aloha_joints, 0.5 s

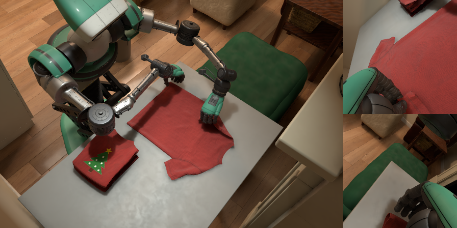R joints 101 9 -89 103 82 -55 6, 377 196 814, -1 0 -100, 2 100 0, 28, tips 15 25 125, 21 69 125, 4 68 126, -12 69 122, -28 70 109. L joints 89 37 -64 73 101 -77 -54, 626 123 821, 2 0 -100, -9 100 0, 0, tips 18 -48 121, 16 -60 126, 4 -52 124, -12 -51 122, -28 -53 109. Torso joints 128. Base. Camera 912 -602 1952, -30 47 -83, 80 60 5
[1.560, 0.638, -1.120, 1.269, 1.763, -1.337, -0.951, 0.00, 0.018, -0.048, 0.121, 0.016, -0.060, 0.126, 0.004, -0.052, 0.124, -0.012, -0.051, 0.122, -0.028, -0.053, 0.109, 1.771, 0.158, -1.551, 1.795, 1.431, -0.954, 0.104, 0.29, 0.015, 0.025, 0.125, 0.021, 0.069, 0.125, 0.004, 0.068, 0.126, -0.012, 0.069, 0.122, -0.028, 0.070, 0.109, 0.128, 0.000, 0.000, 0.000]

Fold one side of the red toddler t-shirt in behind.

[1.561, 0.640, -1.119, 1.272, 1.764, -1.338, -0.949, 0.00, 0.019, -0.071, 0.108, 0.019, -0.039, 0.117, 0.005, -0.046, 0.120, -0.012, -0.051, 0.122, -0.028, -0.053, 0.109, 1.769, 0.170, -1.581, 1.802, 1.419, -0.914, 0.103, 0.29, 0.014, 0.025, 0.124, 0.021, 0.069, 0.126, 0.004, 0.068, 0.126, -0.013, 0.069, 0.122, -0.028, 0.070, 0.109, 0.127, 0.000, 0.000, 0.000]
